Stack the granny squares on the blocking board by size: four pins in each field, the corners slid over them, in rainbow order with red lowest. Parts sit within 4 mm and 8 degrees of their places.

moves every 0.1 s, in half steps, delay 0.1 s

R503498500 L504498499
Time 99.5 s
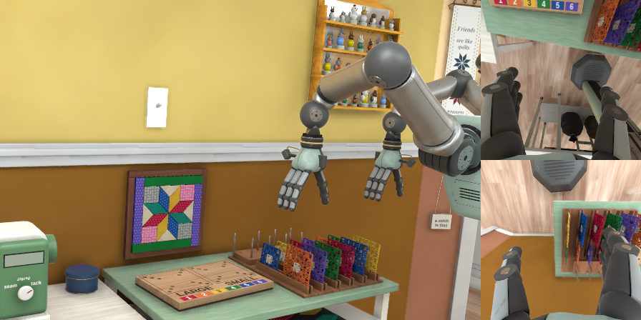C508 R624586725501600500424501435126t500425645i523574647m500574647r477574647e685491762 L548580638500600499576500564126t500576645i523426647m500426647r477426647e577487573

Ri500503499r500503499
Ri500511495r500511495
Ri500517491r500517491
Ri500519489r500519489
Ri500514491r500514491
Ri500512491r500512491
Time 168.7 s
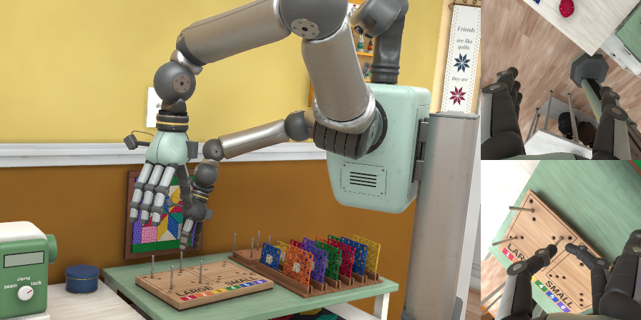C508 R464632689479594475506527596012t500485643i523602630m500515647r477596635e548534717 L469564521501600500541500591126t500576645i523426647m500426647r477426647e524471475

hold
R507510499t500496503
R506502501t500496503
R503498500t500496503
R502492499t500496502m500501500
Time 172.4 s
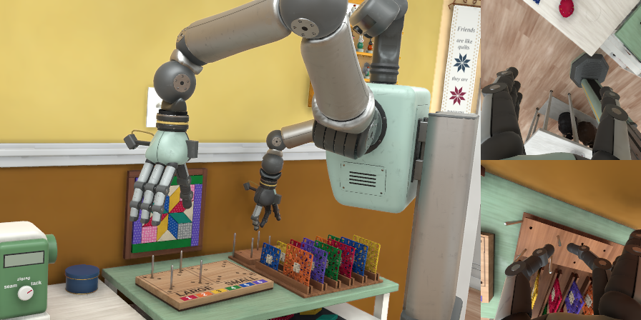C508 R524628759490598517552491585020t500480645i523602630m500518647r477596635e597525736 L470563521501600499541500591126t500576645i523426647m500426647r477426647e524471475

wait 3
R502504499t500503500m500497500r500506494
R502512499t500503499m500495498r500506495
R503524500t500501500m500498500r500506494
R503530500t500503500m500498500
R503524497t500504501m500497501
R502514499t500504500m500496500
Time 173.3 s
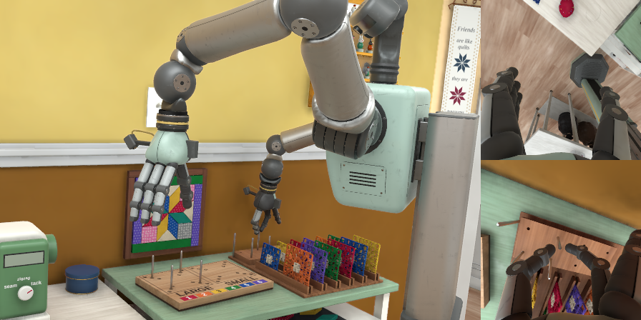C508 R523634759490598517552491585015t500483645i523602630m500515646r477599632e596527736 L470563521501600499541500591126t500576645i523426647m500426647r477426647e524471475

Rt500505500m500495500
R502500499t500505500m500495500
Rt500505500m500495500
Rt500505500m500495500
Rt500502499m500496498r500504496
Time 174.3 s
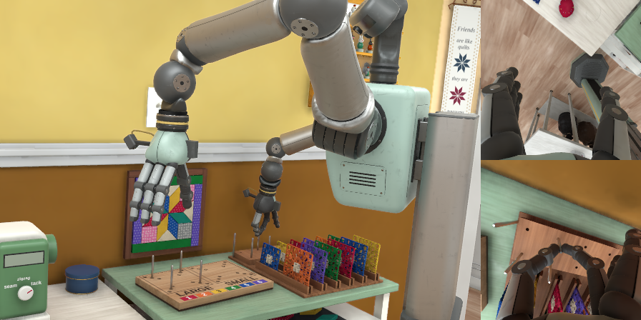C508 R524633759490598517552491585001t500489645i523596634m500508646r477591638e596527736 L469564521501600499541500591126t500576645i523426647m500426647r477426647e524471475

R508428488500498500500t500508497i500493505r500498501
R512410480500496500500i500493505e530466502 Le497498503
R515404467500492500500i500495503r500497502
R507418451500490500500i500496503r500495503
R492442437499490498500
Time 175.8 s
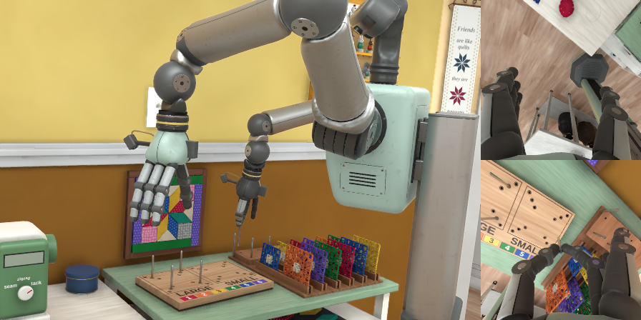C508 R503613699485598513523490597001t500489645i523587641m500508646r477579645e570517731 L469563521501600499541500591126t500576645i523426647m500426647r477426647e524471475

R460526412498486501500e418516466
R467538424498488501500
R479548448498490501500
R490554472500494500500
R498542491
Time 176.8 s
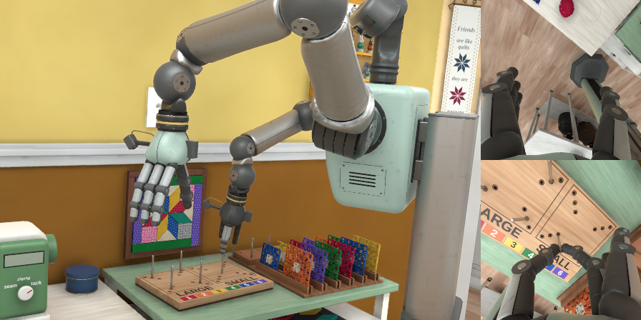C508 R495628681483598511512491599001t500489645i523587641m500508646r477578645e553526722 L469564521501600499541500591126t500576645i523426647m500426647r477426647e524471475

hold
R504498502
hold
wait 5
R498504501503500500500
R496510501
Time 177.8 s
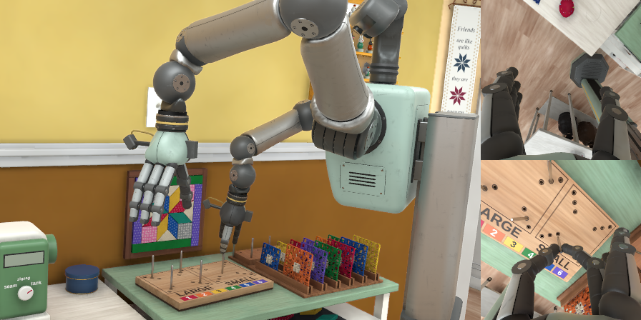C508 R495628682483598511512491599001t500489645i523587641m500508646r477578645e553526722 L469564521501600499541500591126t500576645i523426647m500426647r477426647e524471475

R496512501
R498512501
R500508500
R503504500
hold
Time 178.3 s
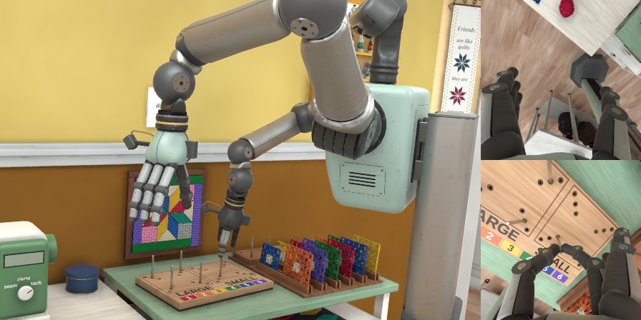C508 R494631682484598512512490599001t500489645i523587641m500508646r477578645e552528721 L469564521501600499541500591126t500576645i523426647m500426647r477426647e524471475

R503500500
hold
hold
R501504502
R501506502t500506498m500491496
R504506502503500503500t500502499i500501500m500497499
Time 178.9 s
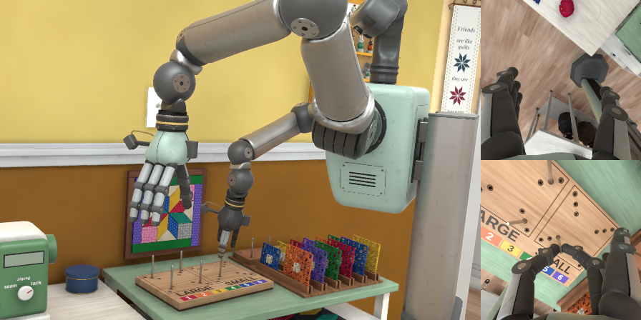C508 R494632682483598512512490599001t500489645i523587641m500508646r477578645e552528721 L469564521501600499541500591126t500576645i523426647m500426647r477426647e524471475

R504506502501500504500t500499500m500501500
R504504502500500500500
R504502502499500496500t500498500
R501496502496500498500i500499501m500501500
R501488502490498500500t500496500i500498501m500503500
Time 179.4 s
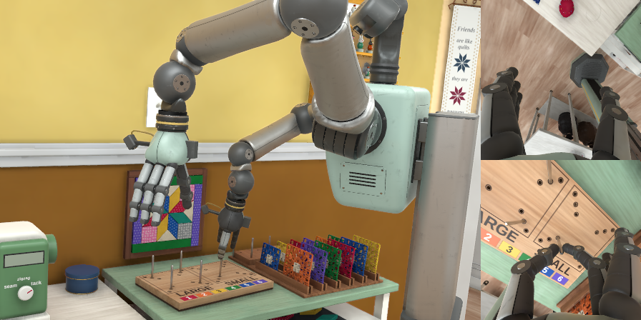C508 R494632682483598512512490599005t500488645i523588641m500510647r477578645e552528721 L469564521501600499541500591126t500576645i523426647m500426647r477426647e524471475

R504478505480496501500t500495500i500499501m500504500
R506472508471494503500t500497500i500504498m500504500r500506497
R509474514467494504500t500498500i500510493r500514492
R509478518468494505500i500511492r500519488
R507484518473496504500i500508494r500516489
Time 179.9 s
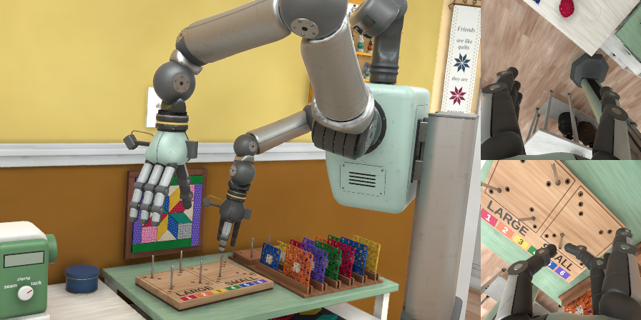C508 R495626684481597486507516599013t500484645i523593638m500514647r477590639e567527729 L470564521501600499541500591126t500576645i523426647m500426647r477426647e524471475

R506488513480496504500i500505496r500512491
R503492507488498502500i500504496
Ri500505496r500504496
Ri500505495r500502498
hold
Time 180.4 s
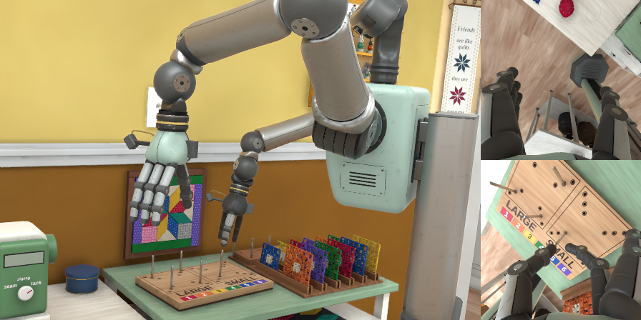C508 R495624685480595476505525597013t500484645i523601631m500515647r477601630e573527731 L469564521501600499541500591126t500576645i523426647m500426647r477426647e524471475

Ri500502498
hold
hold
R501506504
R501514507
R501520504
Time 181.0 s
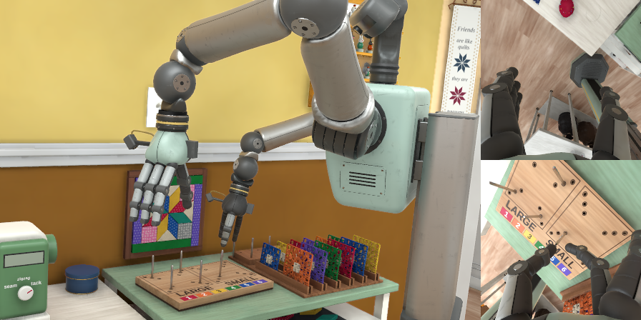C508 R495626686480595476505525597013t500484645i523603629m500515647r477602629e572528731 L469564521501600499541500591126t500576645i523426647m500426647r477426647e524471475

R501522502
R501526502
R504532502
R505534503t500499501
R505532503
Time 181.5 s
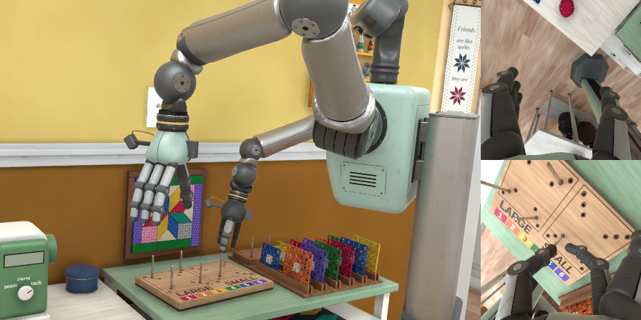C508 R494632686480595476505526596013t500485644i523603629m500515647r477602629e571531730 L470564521501600500541500591126t500576645i523426647m500426647r477426647e524471475

Rt500498502
R507520502
hold
Rt500497503
R508518504
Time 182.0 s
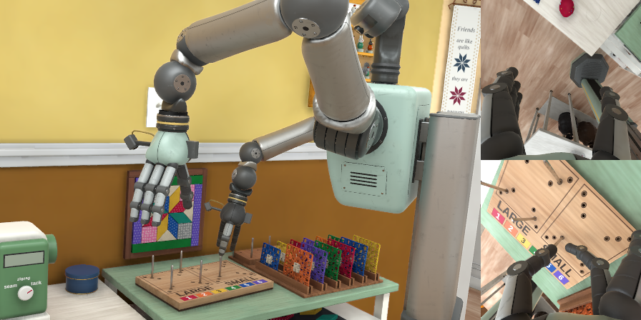C508 R494632686479595475505526596012t500485644i523603629m500515647r477602629e571531730 L470564521501600500541500591126t500576645i523426647m500426647r477426647e524471475

R507510502t500496503
R506504501
R503498500
R502492499t500497502m500502500
R502486499t500495501m500503500e494486499
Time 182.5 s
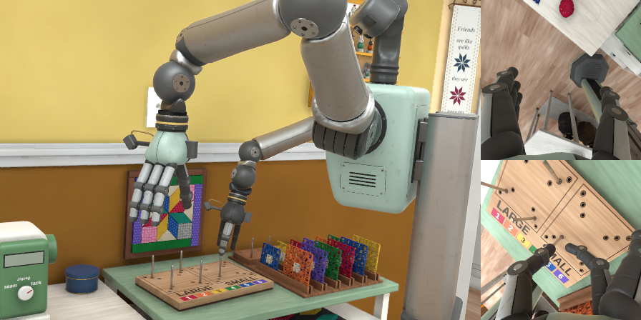C508 R494631687480595476505526596016t500481646i523603629m500515647r477602629e571530730 L469564521501600499541500591126t500576645i523426647m500426647r477426647e524471475

R504478502504504499500m500503500
R510466510506508498500t500499499
R519462523509510498500t500501498
R532472543509512498500
R544486564510514497500
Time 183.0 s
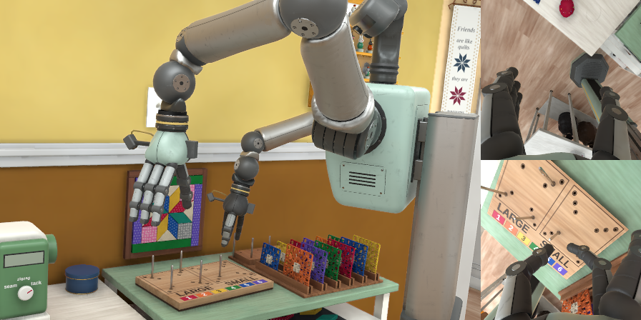C508 R498624692480597483513520597021t500479645i523603629m500518647r477602629e575525732 L469564521501600499541500591126t500576645i523426647m500426647r477426647e524471475

R553496578510514497500
R557498583510514497500
R559498586512516496500
R559498583512516496500
R558498584513516497500
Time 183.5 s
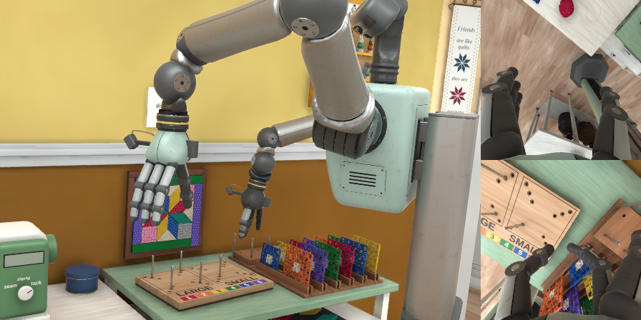C508 R513623715482598496527509596020t500480645i523603629m500518647r477602629e592523736 L470563521501600499541500591126t500576645i523426647m500426647r477426647e524471475

R557498583513516497500
R557500583513516494500e544488503
R558500582513516494500
R552498577512516496500
R546500566510514497500
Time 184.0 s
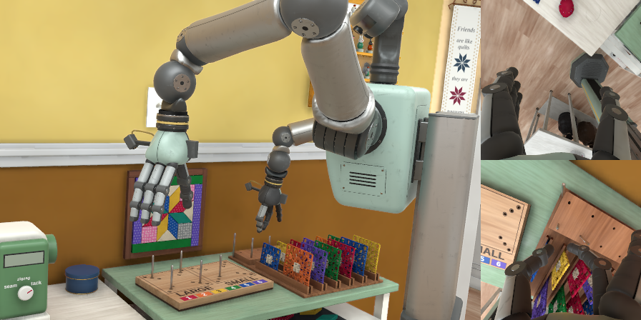C508 R528623738486599510542497591021t500480645i523603629m500518647r477602629e605522736 L470563521501600499541500591126t500576645i523426647m500426647r477426647e524471475

R535510549509510498500
R524520532509508498500
R513522516506508498500
R505518503
hold
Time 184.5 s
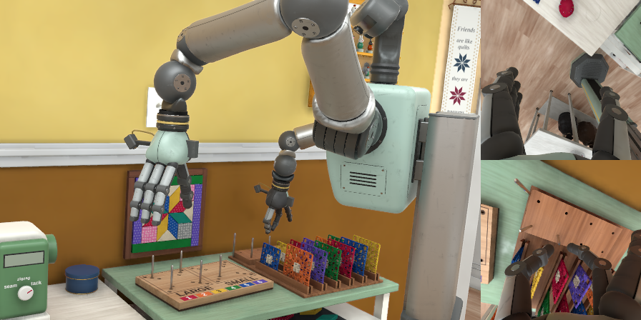C508 R533628746489598517548491587021t500480645i523603629m500518647r477602629e607523736 L470563521501600499541500591126t500576645i523426647m500426647r477426647e524471475

hold
R502498499
hold
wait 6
R500498497
hold
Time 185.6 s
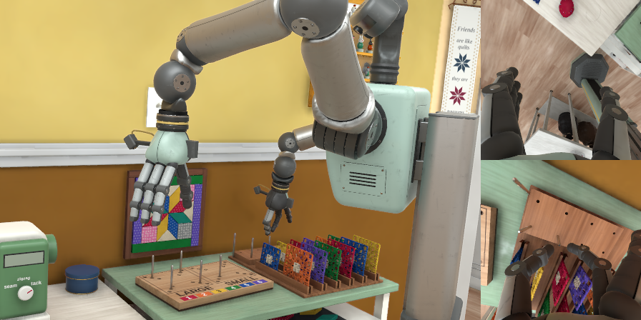C508 R533628746489598517548491587021t500480645i523603629m500518647r477602629e607523736 L470563521501600499541500591126t500576645i523426647m500426647r477426647e524471475

hold
hold
R503506497t500503500m500497500
R503514497t500502499i500499501m500495498r500500501
R502524499t500506498i500496503m500490496r500497503
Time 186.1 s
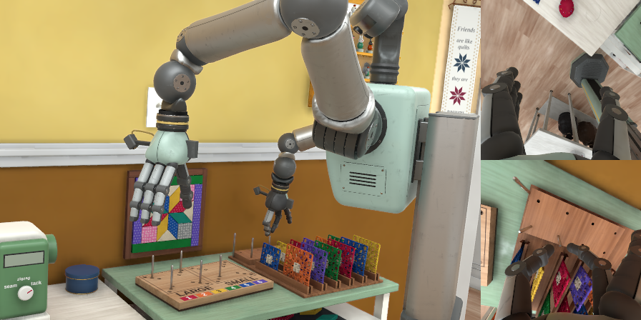C508 R533630746489598517548491587017t500481645i523602629m500516647r477603629e607524736 L470563521501600499541500591126t500576645i523426647m500426647r477426647e524471475

R500528500t500502500i500501500m500498500r500500501
R500522500t500503501i500501499m500498502
R502516499t500502501m500500502r500502498
R502506499501500502500t500503501m500497501
Rt500505500m500494500
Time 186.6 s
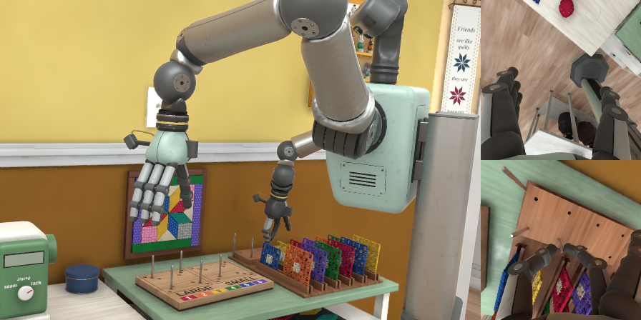C508 R533635746489598517548491587008t500485645i523602629m500511647r477602630e605526736 L469564521501600499541500591126t500576645i523426647m500426647r477426647e524471475

Rt500505500
Rt500505500m500494500
Rt500501499m500497498
Rt500504498i500498502m500491496r500498502
R502498499t500507496i500495504m500487493r500494505
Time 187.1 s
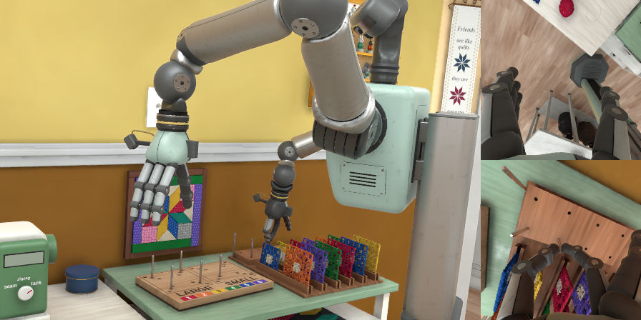C508 R533635746489598517548491587003t500487645i523602629m500508647r477602630e605526736 L470564521501600499541500591126t500576645i523426647m500426647r477426647e524471475

R502488499t500508496i500494505
R502474499i500494505r500494505
R502454499t500508497i500494505r500494505
R502434499i500493505r500493505
R503416497500496500500i500493505r500493505
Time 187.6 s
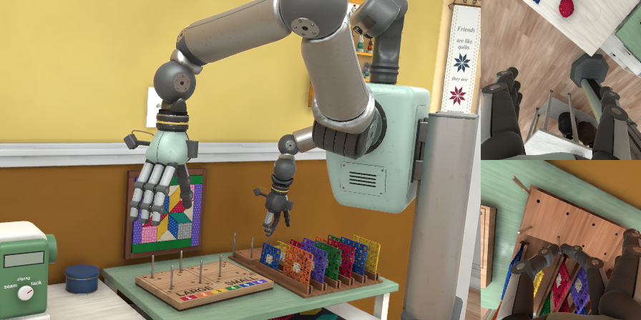C508 R533626746488598517548491587001t500488644i523594636m500507646r477593637e608523736 L470563521501600499541500591126t500576645i523426647m500426647r477426647e524471475

R498408494500494500500i500493504
R486418483499494498500i500493504r500495503
R473438470499492498500i500493504e476478502 Le496500501
R457466453500490497500i500493504
R443490438502490499500i500493504r500497502
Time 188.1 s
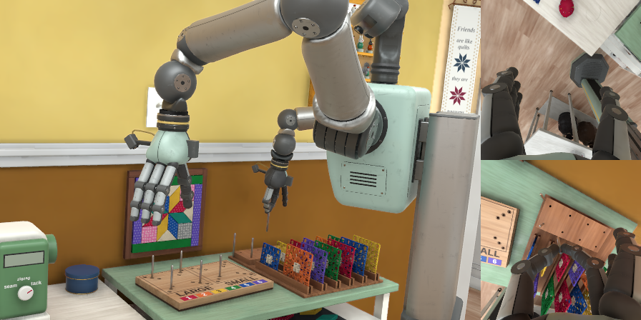C508 R527608740488598516542490590001t500488644i523584642m500507646r477586641e606518736 L470563521501600499541500591126t500576645i523426647m500426647r477426647e524471475

R432506429500490500500
R430512426500490500500
R430512426500488500500
R430514423498488501500i500498500r500500499e412498486
R431512427498488501500e410498480
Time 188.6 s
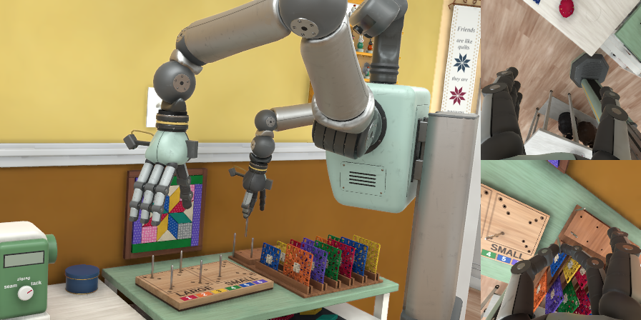C508 R508611720486598515532490594001t500488644i523578645m500507646r477584643e583518734 L469564521501600499541500591126t500576645i523426647m500426647r477426647e524471475

R431512427500488500500e407504475
R430514426500488500500r500496502e408508469
R434516428498490501500r500494503e413508465
R440528435498490501500
R450542448501490502500
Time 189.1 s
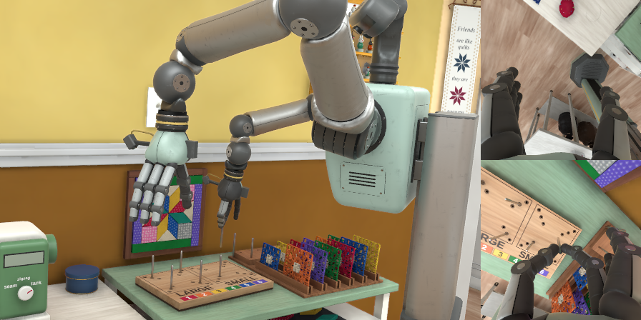C508 R488616700485598513522491597001t500488644i523577645m500507646r477579645e559520726 L469564521501600499541500591126t500576645i523426647m500426647r477426647e524471475

R470552465501492502500
R485552481
R496538495
R502524499
hold
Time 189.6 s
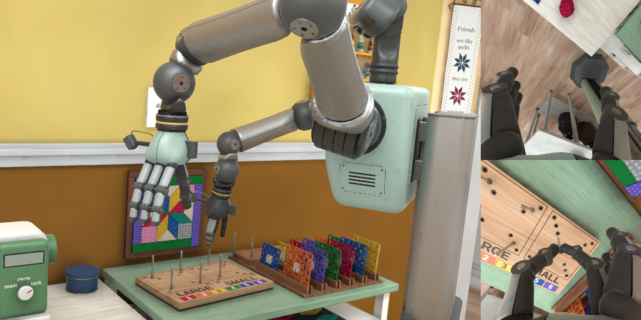C508 R483628695484598512519491598001t500488644i523577645m500507646r477578645e552526721 L469564521501600499541500591126t500576645i523426647m500426647r477426647e524471474

hold
hold
hold
hold
R503500503
hold
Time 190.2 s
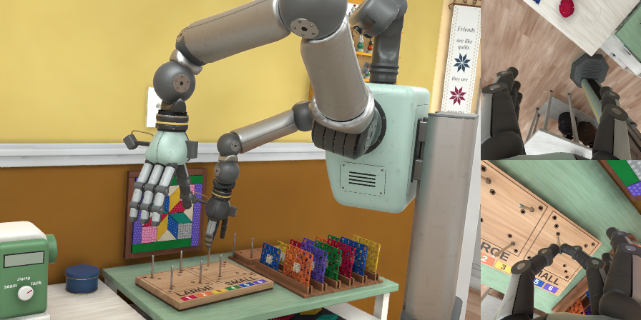C508 R483628695484598512519491598001t500488644i523577645m500507646r477578645e552526721 L469564521501600499541500591126t500576645i523426647m500426647r477426647e524471474

hold
hold
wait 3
R498502501
R496508501
R496512501
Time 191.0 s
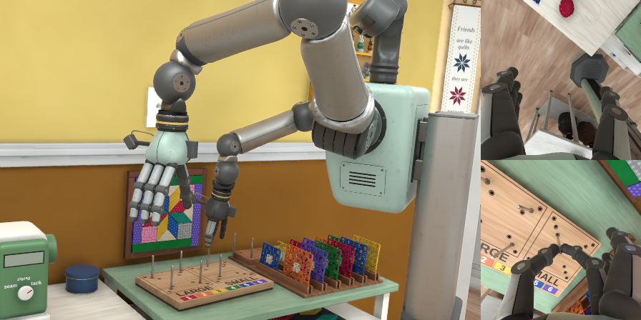C508 R483629695484598512519491598001t500488644i523577645m500507646r477578645e552527721 L469564521501600499541500591126t500576645i523426647m500426647r477426647e524471474

R498512501503500500500
R501508502
hold
R502500499
hold
hold
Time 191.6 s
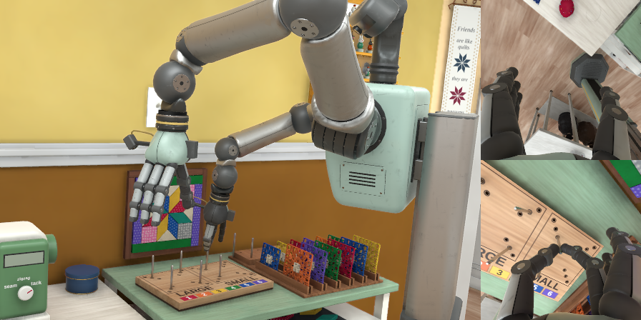C508 R482632695484598514519489598001t500488644i523577645m500507646r477578645e551528720 L469564521501600499541500591126t500576645i523426647m500426647r477426647e524471474

hold
R503502500
R503506500t500506498m500491497
R503504500500498503500t500502499m500497499
R504504502501498504500t500499500m500501500
R504504502500500500500
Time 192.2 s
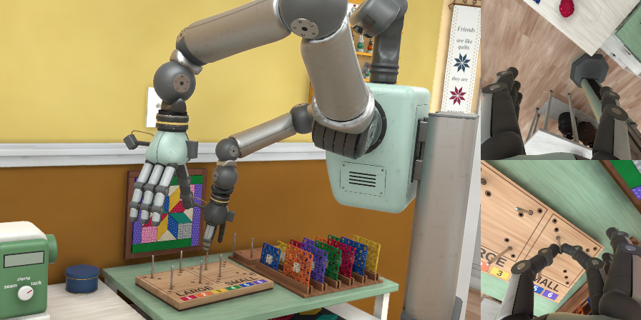C508 R482632695482597514518490598003t500488644i523577645m500508647r477578645e551529721 L470564521501600499541500591126t500576645i523426647m500426647r477426647e524471475

R504502502497500497500t500499500
R501494502493500498500t500498500m500501500
R503488503490498500500t500496500i500503499m500504500r500503499
R505478506483496504500t500495500m500506500
R506472508474496506500t500497500i500510495r500510495
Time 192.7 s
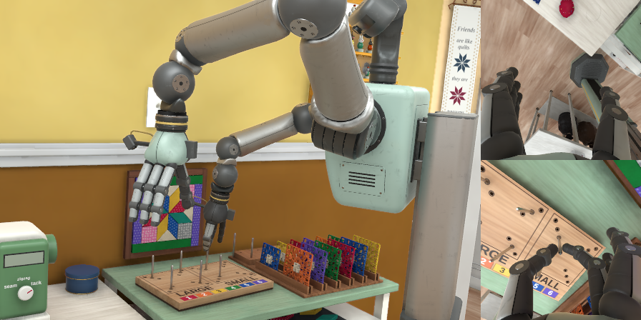C508 R482630695483598505517498599009t500485645i523579644m500511647r477580644e555528723 L469564521501600500541500591126t500576645i523426647m500426647r477426647e524471474

R509474514468496505500t500499500i500513492r500513492
R509478518468494505500i500514492r500513492
R508484517474494506500i500512493r500512492
R507488512481496505500i500512492r500511492
R505492506488498502500i500508494
